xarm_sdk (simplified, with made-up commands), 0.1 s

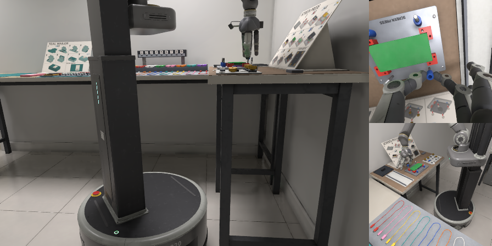R 575 -74 918, 4 4 -100, 79 60 5, 12, tips 0 -20 175, 30 95 177, 0 15 178, -30 108 170. Base. Camera -380 -998 909, 51 82 -26, 85 -53 -2
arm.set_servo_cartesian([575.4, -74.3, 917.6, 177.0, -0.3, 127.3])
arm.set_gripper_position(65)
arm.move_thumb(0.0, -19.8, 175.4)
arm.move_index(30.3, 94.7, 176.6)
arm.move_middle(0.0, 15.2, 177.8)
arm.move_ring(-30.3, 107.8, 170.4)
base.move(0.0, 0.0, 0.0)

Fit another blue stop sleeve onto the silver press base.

arm.set_servo_cartesian([575.5, -74.3, 912.5, 177.0, -0.2, 127.3])
arm.set_gripper_position(0)
arm.move_thumb(0.0, -13.2, 173.3)
arm.move_index(30.3, 94.5, 176.7)
arm.move_middle(0.0, 4.4, 173.2)
arm.move_ring(-30.3, 107.4, 170.7)
